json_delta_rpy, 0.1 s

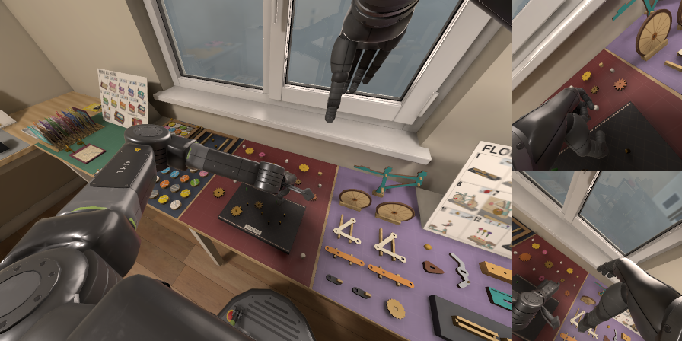R 437 28 432, 0 0 -100, 100 0 0, 96, tips 15 -12 123, 21 106 124, 4 106 125, -13 107 122, -28 104 102. L 469 87 46, -2 -4 -100, -99 14 1, 29, tips 16 -16 107, 16 -77 108, 6 -44 74, -10 -40 66, -21 -39 60. Camera 108 34 576, 61 29 -74, 40 -92 -3

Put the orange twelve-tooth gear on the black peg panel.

{"right": {"position": {"x": -0.4, "y": -0.1, "z": 0.1}}, "left": {"position": {"x": 12.7, "y": -17.4, "z": -4.8}, "rotation": {"roll": 0.3, "pitch": -0.3, "yaw": 3.6}}}
